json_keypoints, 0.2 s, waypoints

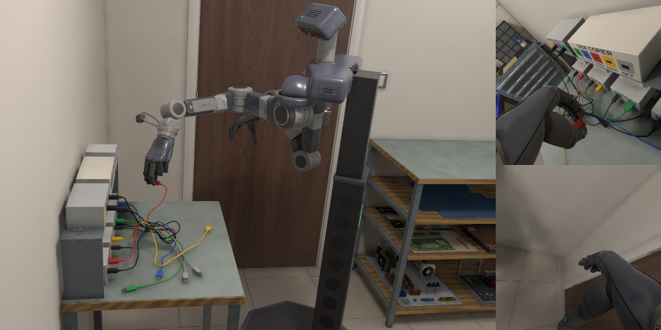R 390 -280 133, 0 0 -100, 100 0 0, 96, tips 15 -12 123, 21 106 124, 4 106 125, -13 107 122, -28 104 102. L 478 408 184, 5 0 -100, 12 -99 0, 11, tips 13 -34 124, 24 -60 125, 6 -61 126, -10 -43 56, -22 -42 51. Base. Camera -224 1760 834, 26 -90 -36, -95 -30 8
{"right": {"points": [389.7, -279.9, 253.4, 331.8, -279.6, 133.3, 447.8, -279.6, 133.4], "thumb": [14.9, -12.0, 123.1], "index": [21.1, 105.7, 124.2], "middle": [4.0, 106.3, 125.3], "ring": [-12.5, 106.7, 121.6], "little": [-28.2, 104.4, 102.2]}, "left": {"points": [471.8, 407.5, 303.8, 479.9, 392.5, 184.0, 476.1, 423.4, 183.9], "thumb": [13.3, -34.4, 124.0], "index": [23.9, -60.5, 124.8], "middle": [6.3, -60.6, 125.5], "ring": [-10.1, -42.8, 56.3], "little": [-22.2, -42.2, 50.6]}, "base": [0.0, 0.0, 0.000]}

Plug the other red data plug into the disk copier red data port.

{"right": {"points": [389.8, -279.4, 253.5, 331.9, -279.1, 133.4, 447.9, -279.1, 133.6]}, "left": {"points": [462.8, 386.5, 288.4, 468.0, 376.7, 168.5, 468.6, 397.1, 168.6], "thumb": [15.3, -50.6, 118.9], "index": [22.8, -54.4, 122.7], "middle": [5.7, -50.5, 121.3], "ring": [-10.2, -42.7, 56.8], "little": [-21.9, -42.2, 50.5]}, "base": [-0.1, 0.0, 0.000]}
